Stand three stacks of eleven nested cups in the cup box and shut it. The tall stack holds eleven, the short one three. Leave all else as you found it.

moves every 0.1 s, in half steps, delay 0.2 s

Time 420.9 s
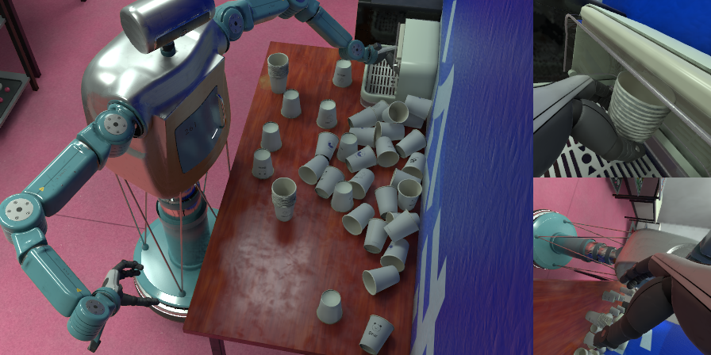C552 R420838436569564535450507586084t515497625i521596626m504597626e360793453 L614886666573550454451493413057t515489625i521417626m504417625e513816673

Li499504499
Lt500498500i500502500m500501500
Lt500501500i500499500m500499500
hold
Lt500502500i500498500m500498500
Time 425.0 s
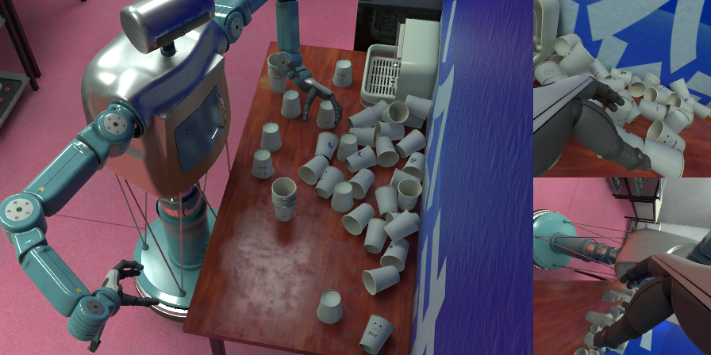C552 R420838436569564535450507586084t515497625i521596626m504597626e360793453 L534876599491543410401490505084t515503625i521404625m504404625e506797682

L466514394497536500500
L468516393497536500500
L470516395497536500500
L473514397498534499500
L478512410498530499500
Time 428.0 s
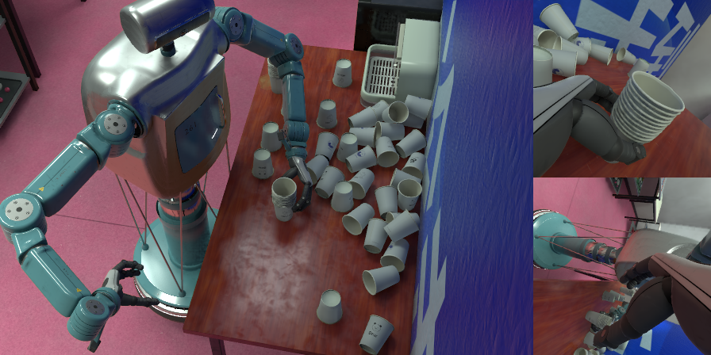C552 R420838436569564535450507586084t515497625i521596626m504597626e360793453 L505890534440539430422492562058t516490625i521417625m504417625e509847650

Li500504500
Lt500493500i500504500
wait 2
L500484507500498500500
L500466517499494502500m500503499
L497458535497490500500
L498460550497486498500
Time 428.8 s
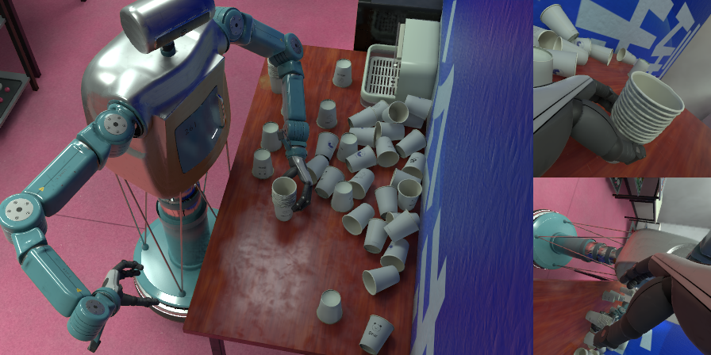C552 R420838436569564535450507586084t515497625i521596626m504597626e360793453 L505889534441539430422492562058t515491625i521418626m504417626e508848651

L501462570497478498500
L502462586497474498500
L503462598496470499500
L506462605494466498500
L509464607494464498500
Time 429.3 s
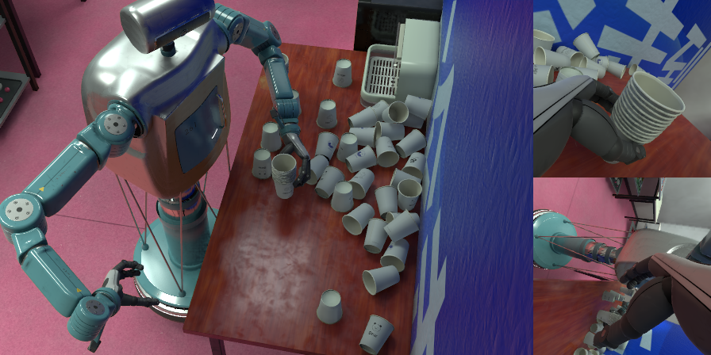C552 R420838436569564535450507586084t515497625i521596626m504597626e360793453 L506878549453538420413494548058t515491625i521418626m504418625e489847668

L513466605494464498500
L518468604494464498500
L521470604494464498500
L526472605494464498500
L529474600495464496500
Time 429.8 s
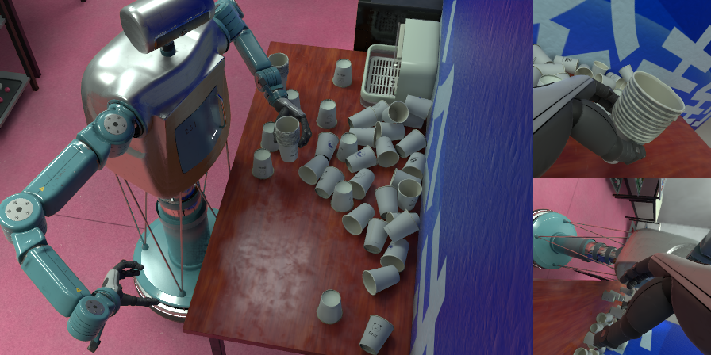C552 R420838436569564535450507586084t515497625i521596626m504597626e360793453 L510869577482535408402497519058t515491625i521418626m504418625e459832685

L526478583495468496500t502494500m500502500
L525482565494474498500
L523486556494478498500e449492485
L528486564496474499500e434504472
L536482580496468499500e431512462
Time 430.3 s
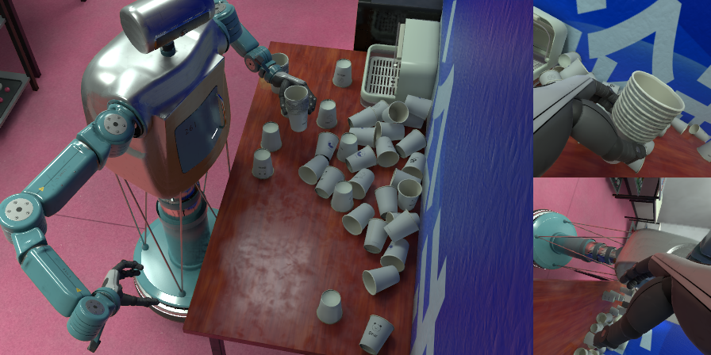C552 R420838436569564535450507586084t515497625i521596626m504597626e360793453 L517862601509532406400500490058t516491625i521418626m504418625e441818688

L544480589495464496500
L549482589495462496500t500494500
L553484587494462498500
L557484585494464498500
L562486582494464498500
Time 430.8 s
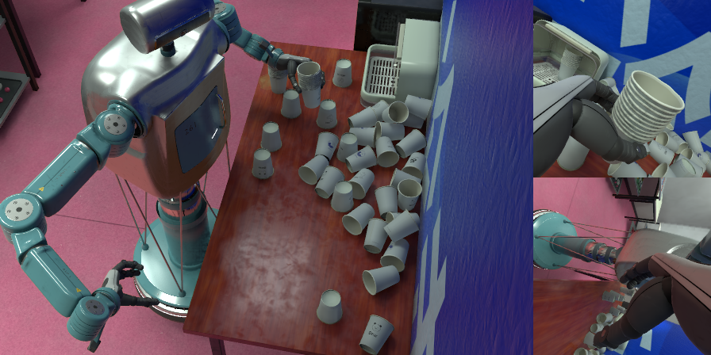C552 R420838436569564535450507586084t515497625i521596626m504597626e360793453 L529857622537528411407501462057t516491625i521418626m504418625e426820680

L564490578495464496500
L565494577495464496500
L569496575495464496500
L571500569497466498500
L568504559497468498500t499494500
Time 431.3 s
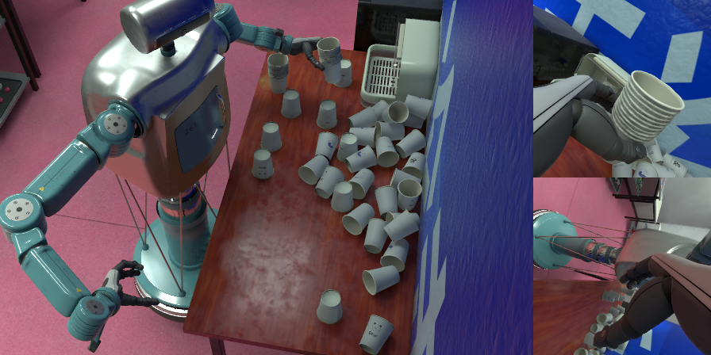C552 R420838436569564535450507586084t515497625i521596626m504597626e360793453 L546854645564523427425500434057t516491625i521418626m504418625e427831674

L561510549497472498500
L551516539496478499500
L536524529497484500500e534536477
L524530518500490500500e522528479
L513538509500494500500e515524476
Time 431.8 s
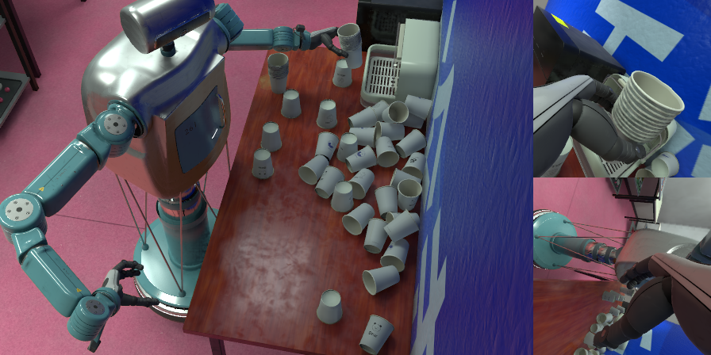C552 R420838436569564535450507586084t515497625i521596626m504597626e360793453 L563855662581519445444498417057t515491625i521418626m504418625e438848667

L505548504e506522475
L500540500e503514482
L500520497e501506491
Le500502497
hold
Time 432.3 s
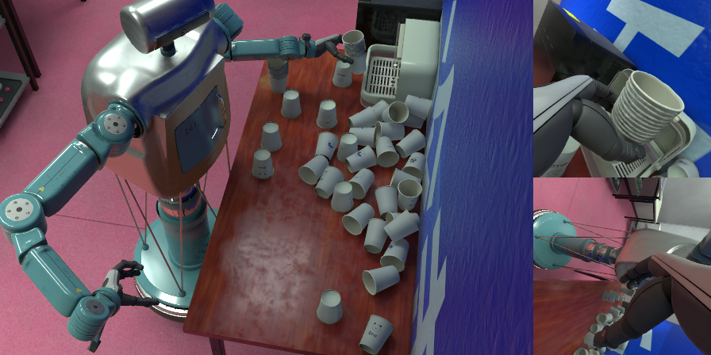C552 R420838436569564535450507586084t515497625i521596626m504597626e360793453 L566866664584519449449498414057t515491625i521418626m504418625e442854661

hold
L500492500500492500500
L500484500497486500500
L500486500494478501500t501494500
L500492500494474501500e507540429
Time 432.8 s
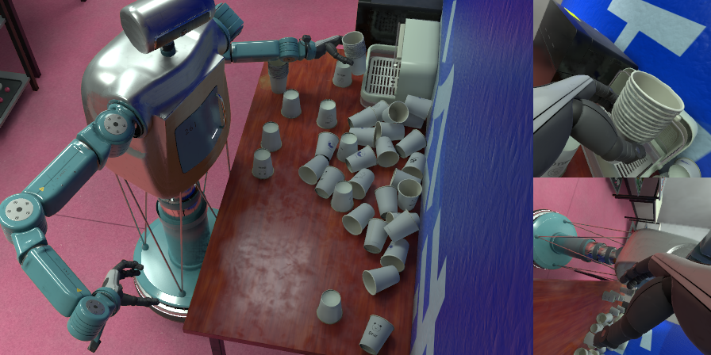C552 R420838436569564535450507586084t515497625i521596626m504597626e360793453 L567866664585519451451498413057t515491625i521418626m504418625e442855659

L500502500494474501500
L500508500494478501500
L501510498497484500500
L501508498500490500500
L500504500500496500500
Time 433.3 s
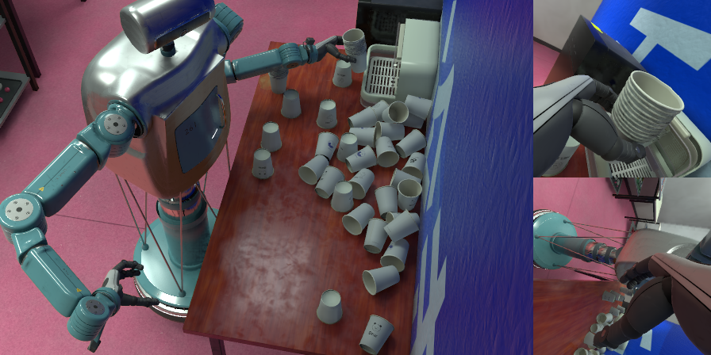C552 R420838436569564535450507586084t515497625i521596626m504597626e360793453 L567865665593518469470493405057t515491625i521418626m504418625e444864642

hold
hold
hold
L515502496498500496500
L530506492499500492500
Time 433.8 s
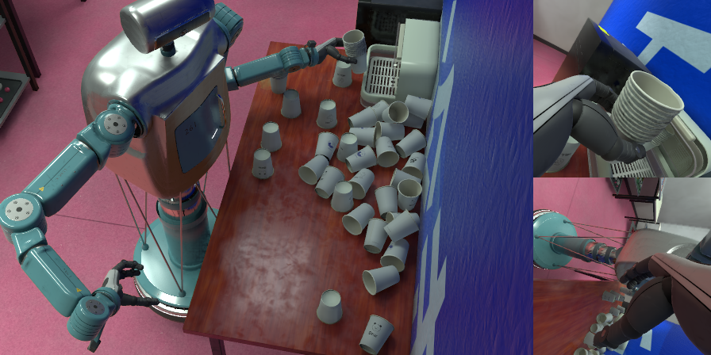C552 R420838436569564535450507586084t515497625i521596626m504597626e360793453 L567866665595518473474493404057t515491625i521418626m504418625e446866637

L544508490499500492500
L553508489499500492500
L550512489
L543522492
L535538493499500504500
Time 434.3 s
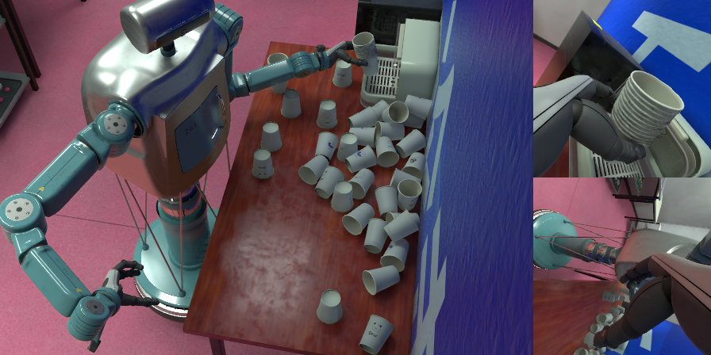C552 R420838436569564535450507586084t515497625i521596626m504597626e360793453 L577867663596511473473493404057t515490625i521418626m504418625e455869633

L529552494502500511500
L522558494503500520500
L518552496505500524500
L524538495507500525500e526496516
L531526495505500524500
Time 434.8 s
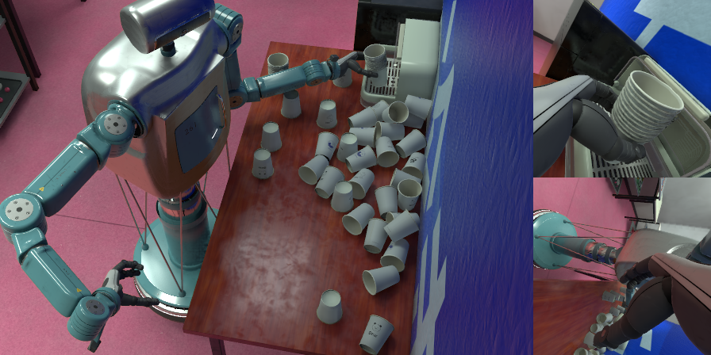C552 R420838436569564535450507586084t515497625i521596626m504597626e360793453 L585880661594521473474492404057t515490625i521418626m504418625e464870630

L535516493503498517500
L536508491502500511500
L533504492501500508500
L525504496501500508500
L514504498
